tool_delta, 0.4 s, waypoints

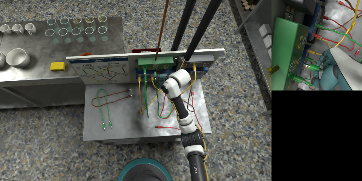R 99 871 415, -81 45 37, 50 87 3, 3, tips 17 34 106, 18 58 108, 7 46 62, -10 44 55, -22 43 50. Base. Camera 2003, -1 93 36, 100 1 0

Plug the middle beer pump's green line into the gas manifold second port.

R500500501500500500497t502510495i503488494m500500500r499500500l501499501 B500500500
